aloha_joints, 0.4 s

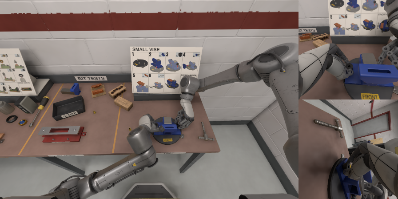R joints 81 43 -123 77 -34 77 -14, 468 -164 44, -24 51 -83, -93 -38 4, 9, tips 16 33 134, 18 68 135, 7 47 71, -11 44 62. L joints 9 13 -61 119 -23 -81 96, 464 -40 45, 19 -49 -85, -94 -35 -1, 8, tips 16 -34 134, 16 -70 135, 7 -47 71, -11 -45 62. Torso joints 729. Base. Camera 132 -2 660, 65 0 -76, -1 -100 0
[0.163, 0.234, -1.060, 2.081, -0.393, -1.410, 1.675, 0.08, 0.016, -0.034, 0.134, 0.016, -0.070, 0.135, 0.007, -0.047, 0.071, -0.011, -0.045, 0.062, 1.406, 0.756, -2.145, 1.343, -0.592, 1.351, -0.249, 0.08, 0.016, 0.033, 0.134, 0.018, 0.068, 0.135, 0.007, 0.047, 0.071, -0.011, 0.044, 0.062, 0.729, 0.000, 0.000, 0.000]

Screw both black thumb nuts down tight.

[0.260, 0.401, -1.058, 2.139, -0.102, -1.218, 1.511, 0.00, 0.021, -0.076, 0.112, 0.025, -0.028, 0.112, 0.007, -0.048, 0.068, -0.011, -0.047, 0.060, 1.354, 0.877, -2.106, 1.455, -0.495, 1.175, -0.093, 0.00, 0.022, 0.075, 0.112, 0.025, 0.028, 0.113, 0.007, 0.048, 0.068, -0.011, 0.047, 0.060, 0.729, 0.000, 0.000, 0.000]
